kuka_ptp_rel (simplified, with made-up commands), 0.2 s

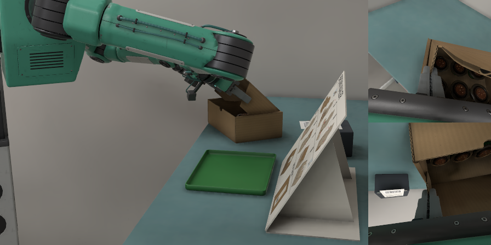R joints 74 27 -99 110 -162 80 97, 632 -55 1015, 78 0 -63, 1 100 2, 2. L joints 47 39 -70 115 8 -77 75, 628 151 1002, 79 0 -61, 2 -100 2, 2. Torso joints 765. Base. Camera -114 -1681 1475, 31 91 -29, 95 -33 -2

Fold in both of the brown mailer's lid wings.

R: PTP_REL {A1 7.69, A2 -3.14, A3 -12.56, A4 0.47, A5 -2.36, A6 -1.50, A7 11.46}
R: GRIP(0.0)
L: PTP_REL {A1 -2.03, A2 0.52, A3 -1.36, A4 0.15, A5 -7.06, A6 2.05, A7 2.13}
L: GRIP(0.0)
SET_torso({t1 -0.8})
